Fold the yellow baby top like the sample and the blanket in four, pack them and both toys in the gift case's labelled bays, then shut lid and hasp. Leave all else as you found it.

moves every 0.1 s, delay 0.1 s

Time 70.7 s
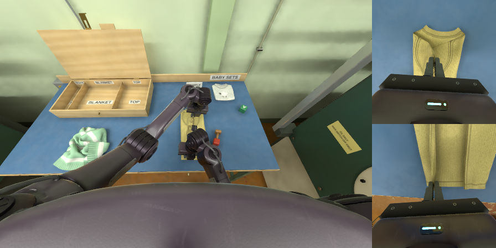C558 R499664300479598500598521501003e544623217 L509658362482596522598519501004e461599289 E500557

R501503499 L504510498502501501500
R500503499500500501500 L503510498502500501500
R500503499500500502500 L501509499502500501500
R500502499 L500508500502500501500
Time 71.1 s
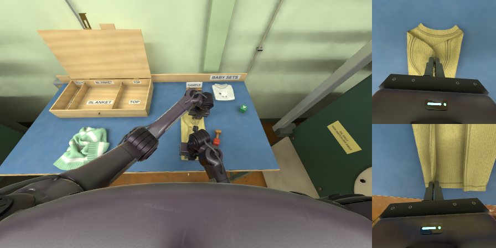C558 R499665300476597500597524501003e542623215 L511663362480595525598520501004e461599289 E500557

R500501499 L499505499
L499501499
hold
hold
R501500499500500500510e502501502 L502499499500500500505
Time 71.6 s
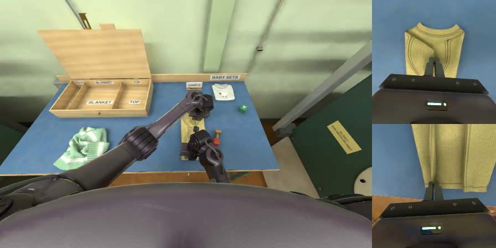C558 R499665300476597500597524501003e542622215 L511665362479595525598521501004e460599289 E500557

R503499499500500500513e503501501 L503498499500500500512
R504499499 L504498498
R503499499500500500515 L504498498500500500520
R503498499 L504498499
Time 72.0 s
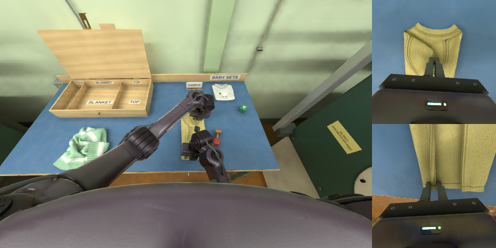C558 R501665300476597500597524501024e543623215 L512664362479595525598521501015e462598290 E500557

R503498499 L503498499500500500510
R502499500
L500499499
R500499499 L500499499
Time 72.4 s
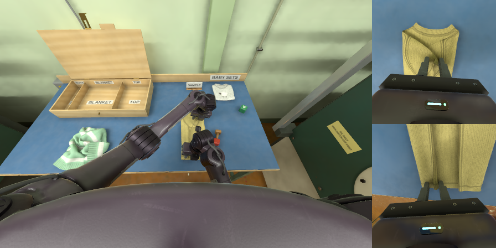C558 R502665300476597500597524501024e542622215 L513664362479595525598521501025e463597290 E500557

R501499499 L501498499
R504498499500500499500 L503498499502501498500
R507498499500500497500 L506497498503501497500
R508498499500500496500 L507498498503500496500
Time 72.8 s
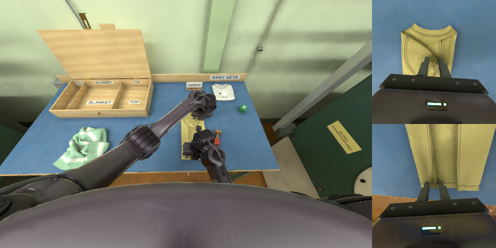C558 R503664300478598500598522501024e544623215 L515664362482594527598519501025e462598289 E500557

R508497499500500497500 L508497499503500496500
R508497499500500497500 L508497499503501496500
R507498499500500497500 L508497499503501496500
R507498500500500497500 L507498499503501496500
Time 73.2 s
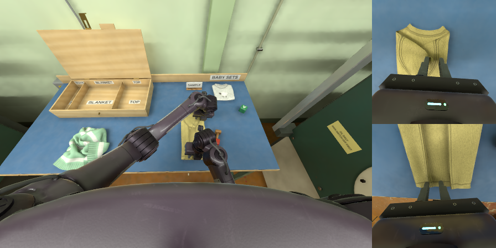C558 R507664300483598500598517501024e547623216 L519663362488594532599513501025e460599289 E500557

R508496500500500496503 L507496499503501496503
R508490499500500495500 L505490498502500496500
R507484498500500494504 L504483496500500496504
R507481499500500494500 L503480495500500496500
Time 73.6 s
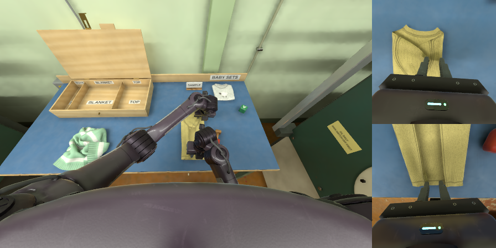C558 R511660300490599500599510501024e551624219 L521659361493594534600507501029e459601288 E500557

R507481499500500494506 L503480495500500496500
R507481499500500494500 L502481495500500496500
R506482499500500494500e508503515 L503482496500500496500
R504488500 L502489497
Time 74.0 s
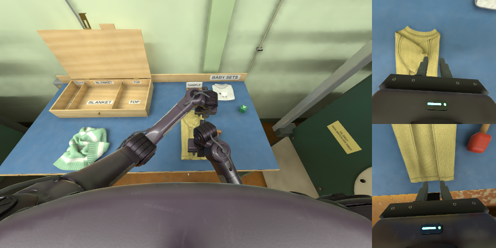C558 R514651300499600500600501501030e554625224 L523650360500594534600500501029e459603285 E500557

hold
hold
hold
R499500498
hold
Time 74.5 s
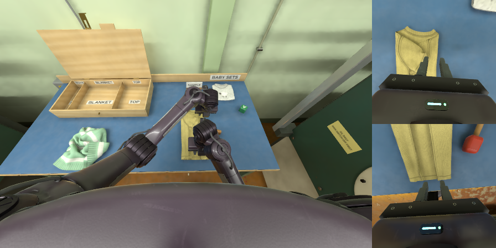C558 R514650300500600500600500501030e554626225 L523650359500594534600500501029e459604285 E500557

R500500499500502500500 L496498497500498500500
R503500500500505500500 L488497494499495499500
R505499499500507500500 L482497491498493498503
R505499499499508501500 L480498489498492497500
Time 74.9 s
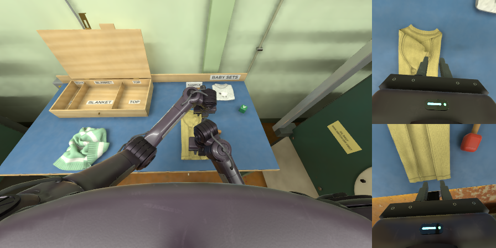C558 R515650300499600500600501494030e555625224 L519649357499594533600499507029e458607282 E500557

R505500499499509501500 L479498488498491497500
R506500499499510501500 L477498487497489498500
R505500500500508500500 L482498489497491498500
R502500499500504500500 L492499494e498507489
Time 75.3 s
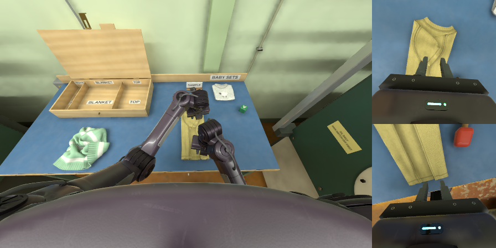C558 R518651300498600498598502481030e555625223 L510648353499596529598495521032e458613274 E500557

Le495505493
hold
Le496503497
R500499500500501500500 L499499499
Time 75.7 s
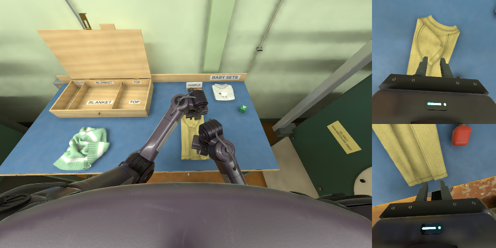C558 R518651300498600498598502480030e555625223 L510648353499596528597495522032e456615271 E500557

R502499500500505500500 L492499493499496499500
R505500499499509501503 L483498486498490498500e494510484
R507501499499512501500 L479499481497487497500e492512479
R506501499499514501500 L479499479497487496500
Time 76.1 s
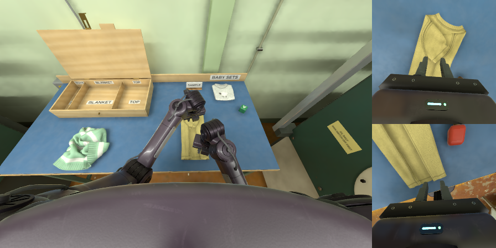C558 R520651300496600497595503468030e555625222 L504648347498597525594493534032e454619265 E500557

R506502500499514501500 L481500478496486496500
R506502500499515501500 L482501477496485497503
R506502500499515501500 L484501476496485497500
R505503500499516501500 L486502475496485496500
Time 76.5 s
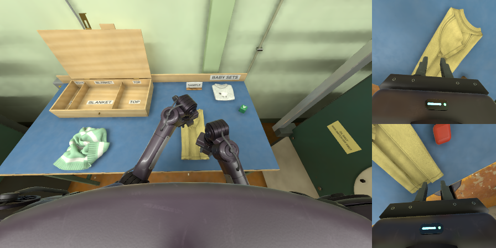C558 R523652301494600497585504447033e555625221 L496648338499598520584490554032e452623255 E500557

R505504500498516501500 L488503474496484496500
R504504500498516501503 L490504474495484496500
R503504500499516501500 L493504474495484496500
R503504500499516501500 L495505474496484496500
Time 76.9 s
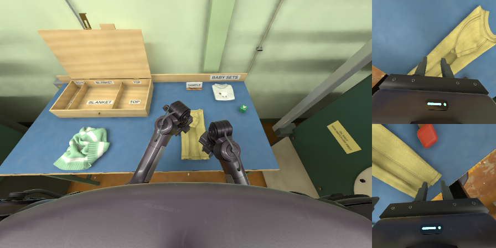C558 R525654301491600496569503428033e555625220 L492650327502599513567489573035e451625245 E500557

R503504501499516501500 L496506475496484496500
R501505501499516501504 L498507477496485496503
R500506500499515502500 L500507478496485496500
R500506500499515502500 L502507479496485496500
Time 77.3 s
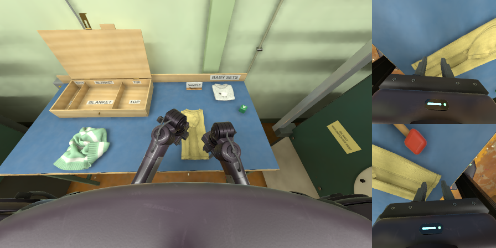C558 R526657302488599497550503413037e554625219 L491653317506600508547490588038e449626236 E500557

R500505500498515501500 L503508481496486496500
R500505500498514501500 L504508483496486496500
R499505501499513501500 L505508484496487497500
R498506501499513501500 L506508486496488497500
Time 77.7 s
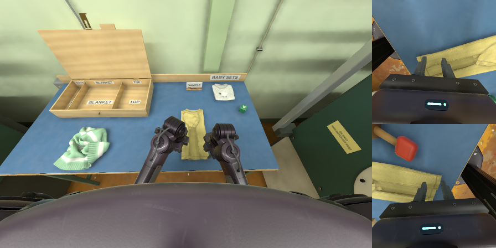C558 R526659303485599497529502404037e553624218 L493657309510599504527494596038e449626229 E500557

R498506500499512501500 L506508488497488497500
R498505500500511500500 L506508490497489497500
R497504500500510500500e504501501 L506507492497490497500
R497505500499510501500e501501502 L506507493498491497500
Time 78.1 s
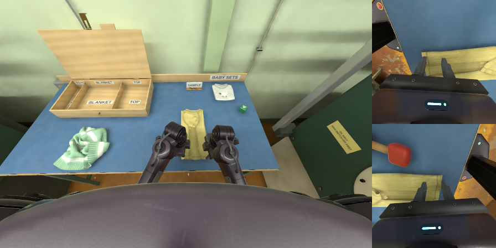C558 R525662303484599499512501401037e554624218 L496661305514599501509498600038e449625225 E500557

R498504501499508501500 L506507494498492498500
R498503500500507501500 L505506496498492498500
R498502500500505500500 L503503497
hold
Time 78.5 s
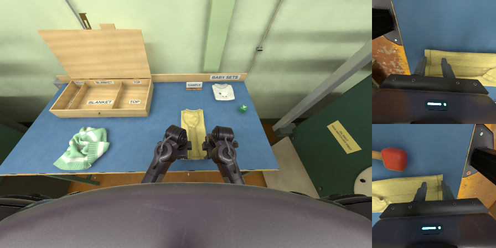C558 R524663303483599499501500400037e553624218 L498663303517599500499500600038e450625223 E500557

L500500499500500500500
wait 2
L500499499
hold
L501499499
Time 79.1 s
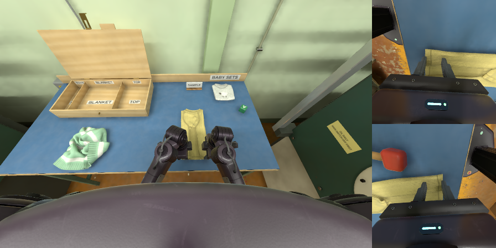C558 R524663304483599499501500400037e553624218 L498663303517599500499500600038e450625223 E500557

hold
hold
hold
Le495500503
Le490501506
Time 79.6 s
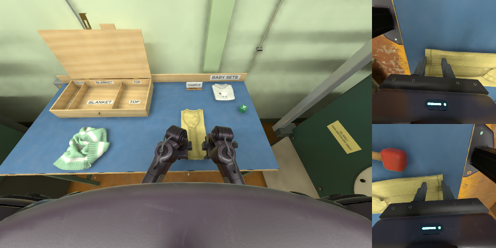C558 R524663304483599499501500400037e553624218 L499663303517599500499500600038e449625224 E500557

Le489502509
Le490502511
Le490502512
Le491501513
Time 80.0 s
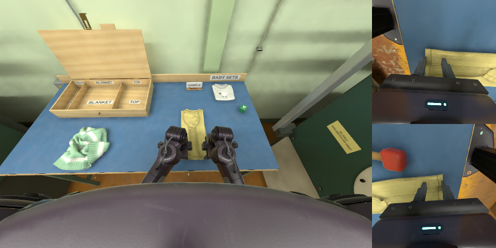C558 R524664304483599499501500400037e553624218 L499663303517599500499500600038e444626228 E500557

Le491501515
Le492501516
Le493500517
Le493499519
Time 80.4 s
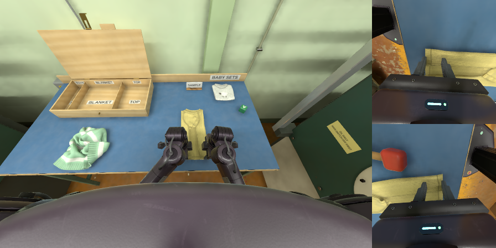C558 R524664304483599499501500400037e553624218 L499663303517599500499500600038e440626235 E500557

Le493499521
Le493499522
Le493498524
Le492496525
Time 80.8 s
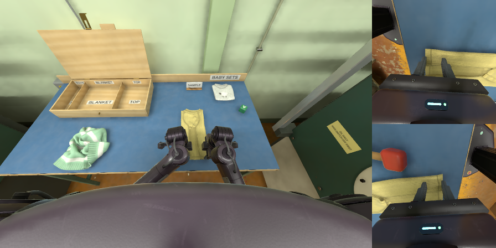C558 R524664304483599499501500400037e553624218 L499663303517598500499500600038e437625244 E500557

Le492494527
Le493494523
hold
hold
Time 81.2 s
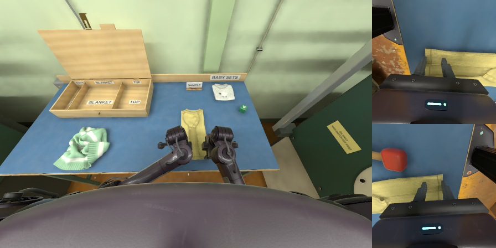C558 R524664303483599499501500400037e553624218 L499663303517599500499500600038e434624252 E500557

hold
R500502499 L500502500
R500506499 L499506500
R500508500500500501500 L499509500
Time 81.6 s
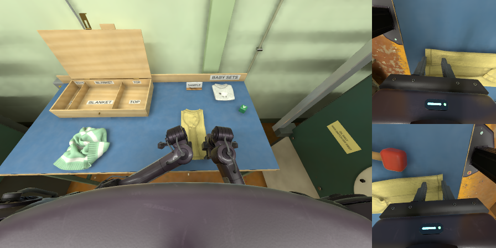C558 R524664304483599499501500400037e553624217 L499664303517599500499500600038e435624251 E500557

R500507500 L500510499
R499503499 L499508499
L499506499
L499505499
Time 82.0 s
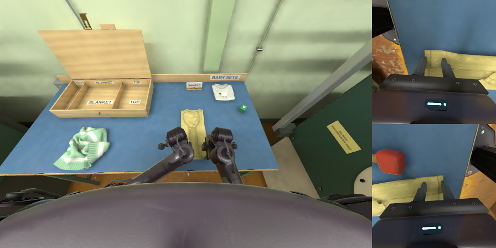C558 R524667304482598500501500400037e551624218 L499667304518598500499500600038e438625249 E500557

R500501500 L499503499
R500502500 L499503499
L499502499
hold
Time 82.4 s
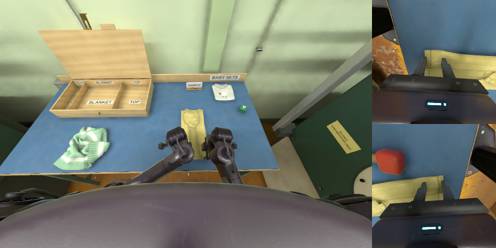C558 R524667304482598499501500400037e551624218 L498667304517598500499500600038e437625250 E500557

R500501499501500500496 L499502499500500500495
hold
R500502499500500500500
hold
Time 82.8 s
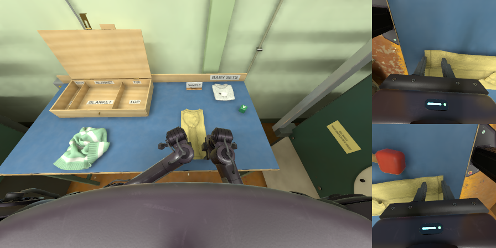C558 R524667304482598500501500400034e551624217 L498667304518598500499500600035e437625249 E500557

hold
hold
R500502499500500500495 L499502499500500500495
R500502500
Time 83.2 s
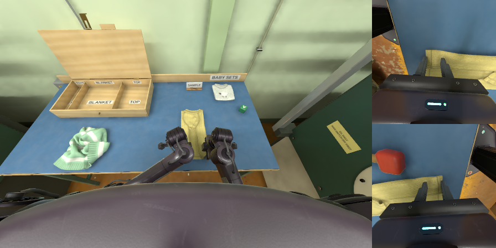C558 R524667304482598500501500400029e551624217 L498667304518598500499500600029e437625249 E500557

R500502501500500500495 L500502500500500500495
R500501501 L500502501
R500502501500500500495 L499502502500500501495
R500502502 L499502502
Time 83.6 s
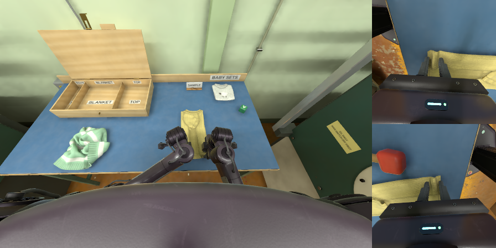C558 R524667305482598500501500400020e551624218 L498667305517598500499500600019e438625250 E500557

R500502502500500500495 L499502501500500500495
R500502503 L499502502
R500501502500500500495 L500503502500500500495
R500502502
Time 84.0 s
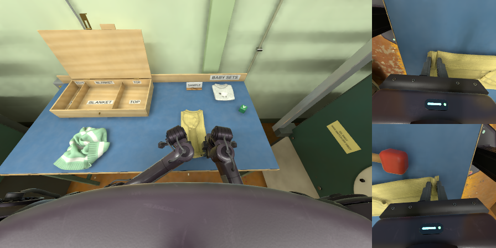C558 R524666306482598500501500400011e551624219 L498667306518598501499500600011e439625250 E500557

R500502502500500500496 L499502501500499500496
R500502502 L499502502
R500502501 L500503502
R500502502 L500502502
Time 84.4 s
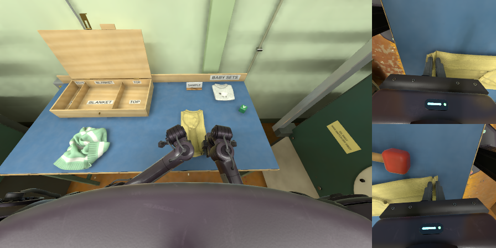C558 R524667307482598500501500400008e550625220 L498667307518598501498500600008e439625250 E500557

R500502502 L499502502
R500502502 L499502502
R500502502 L499502502
hold
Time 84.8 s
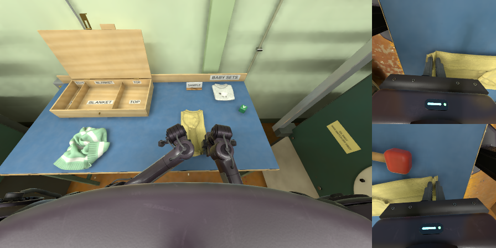C558 R524667308482598499501500400008e550625221 L498666308518598500498500600008e440625250 E500557

hold
R500502500
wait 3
Le504502493
Le507503484
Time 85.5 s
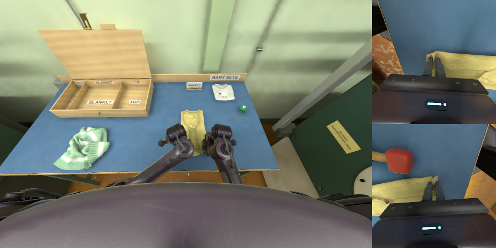C558 R524667308482598500501500400008e550625221 L498666308518598500498500600008e440625249 E500557

L500502500500500501500e509504478
Le509503476
L499502499500500500500e508502478
Le508501479
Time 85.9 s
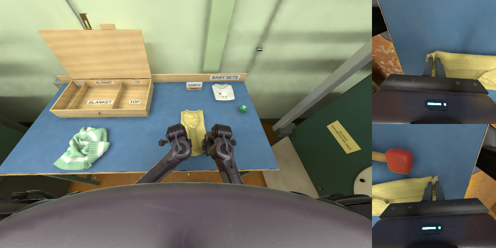C558 R524667308482598500501500400008e550625221 L498666308517598500499500600008e443626241 E500557

Le507501480
Le507501482
Le507500484
Le507499485
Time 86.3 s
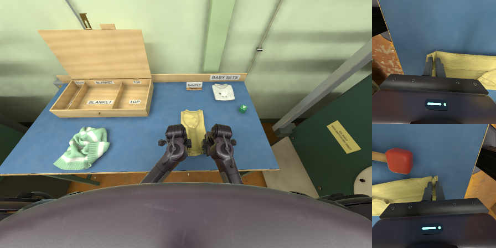C558 R524666308482598500501500400008e550625221 L498666308517598500499500600008e445626234 E500557

Le507499487
Le507499488
Le508499490
Le509499491
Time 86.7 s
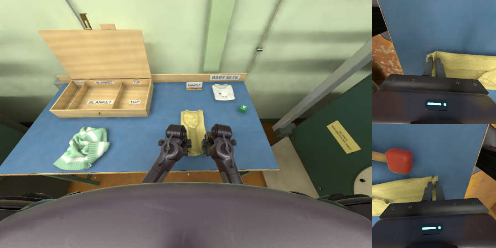C558 R524667308482598500501500400008e550625221 L498666308517598500499500600008e448626229 E500557

Le509498492
Le509498494
Le510498496
R500501499
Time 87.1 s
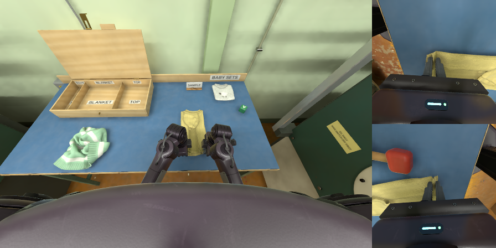C558 R524667308482598500501500400008e550625221 L498666308517598500499500600008e453625226 E500557

R500498500501500499500 L500498499501500500500e503499498
R500494500502500499500 L500494500503500500500e499500498
R500490500502500500500 L500491500504499500500
R499488500502500500500 L499489500504499501500
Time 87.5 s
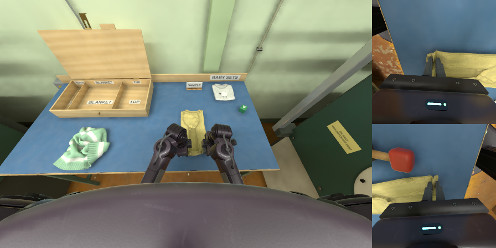C558 R524664308482598501501502400008e551625221 L498664308517598504498497600008e452625225 E500557

R499488502502500500500 L499487502504500501500
R500487503502500499500 L500486504505500500500
R500486505502501499500 L500487505505499500500
R499486506503501500500 L499487506505499501500
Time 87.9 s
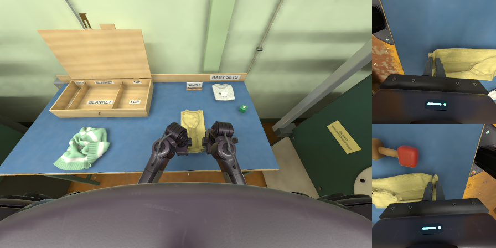C558 R524659310483599505500505400008e554625223 L498659310516598511497490599007e449625226 E500557

R499486508503500500500 L499485508505499501500
R500485509503500499500 L499485509506499500500
R500485512503501499500 L500485511506500500500
R499485513503501500500 L500485513506499501500
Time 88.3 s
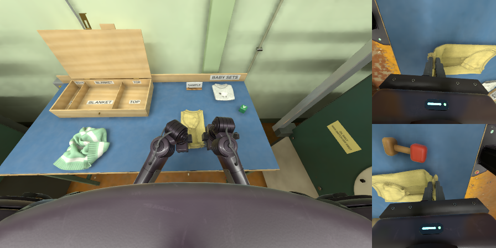C558 R524652314484598509500509400008e555626227 L498652314515597519496481598007e445626230 E500557

R499486515503500500500 L499486515506499501500
R499487517503500499500 L499487517507499500500
R499487519504501499500 L499488519507499500500
R499488520504501499500 L499488520507499501500
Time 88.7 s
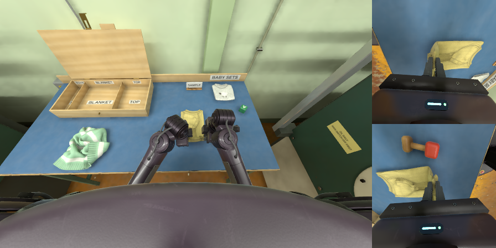C558 R523646322485598514499514401008e555626234 L498647322514595529495472596007e442626236 E500557

R499490522504500500500 L499490521507499501500
R498492523504500500500 L499492523507499501500
R498494523503501499500 L499493524507499500500
R499495524503501499500 L499495524507499500500
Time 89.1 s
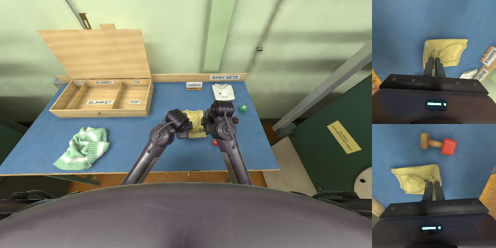C558 R523643332486597519498519402008e553626243 L497643332512591539494462592007e439625245 E500557

R499496525501500500500 L498497524502500501500
R499499524498499500500 L498499524498500501500
R499501523497499500500 L500501523496500500500
R499503523497500500500 L500503522496501500500
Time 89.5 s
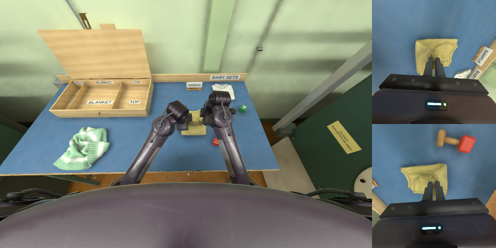C558 R522643343486598517499517401008e549624253 L497643343511592538494463593007e445624251 E500557

R499505522497500500500 L500505521496501500500
R500506520497500500500 L499506520496501501500
R499508518498499500500 L499508518497500501500
R499509517498499500500 L499509516497500500500
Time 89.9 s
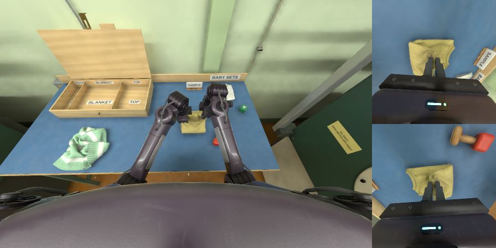C558 R522646353486598512500512401008e545620262 L497646352511594532495469595007e451622258 E500557

R499510515497500500500 L499510514497500500500
R499511513498500500500 L499511513497501501500
R499512511498500500500 L499512511497501501500
R500511509498500500500 L499512510497500500500
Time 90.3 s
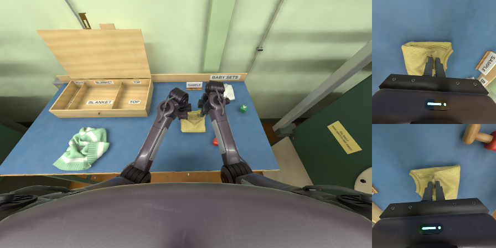C558 R521651359486599507500507400008e542617268 L496651358510596526496474596007e454619264 E500557

R500511508498500500500 L499511508497500500500
R499512506498499500500 L500511506497500500500
R500511505498499500500 L500511504497500500500
R500511503498500499500 L500511503498500501500
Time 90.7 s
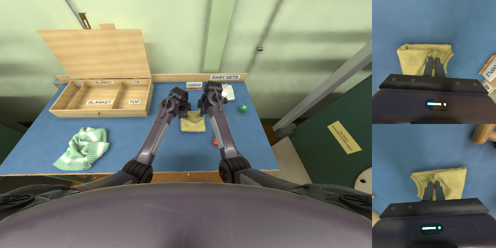C558 R521657362486599504501504400008e541615271 L496657362510597521496479598007e456617268 E500557

R500510502498500499500 L500510502498501501500
R500510501 L499510500498501500500
R500509500499500500500 L499509500498500500500e499495509
R500507499 L499508500
